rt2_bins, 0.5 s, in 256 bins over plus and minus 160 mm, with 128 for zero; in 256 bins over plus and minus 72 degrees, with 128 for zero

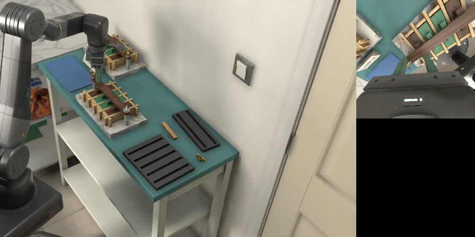R 581 84 125, 0 0 -100, -77 -63 0, 46. Base. Camera -471 -981 1234, 63 40 -66, 59 -80 7

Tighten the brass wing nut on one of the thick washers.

0 110 146 128 128 127 162 149 128 128 128
